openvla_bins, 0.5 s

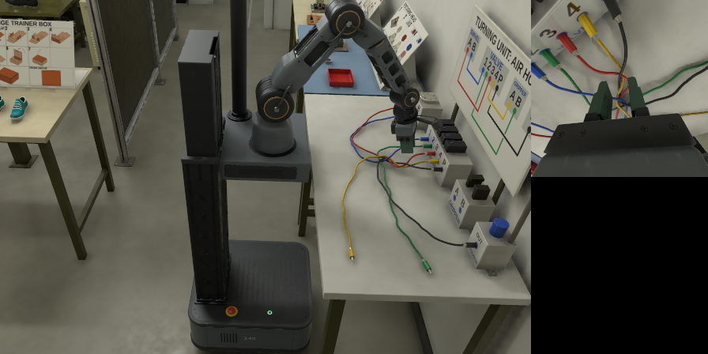R 480 -102 1547, 23 82 53, -39 58 -72, 28. Base. Camera 1843, 3 -77 -63

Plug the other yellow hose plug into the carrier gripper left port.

77 179 65 128 174 169 75 128 128 128
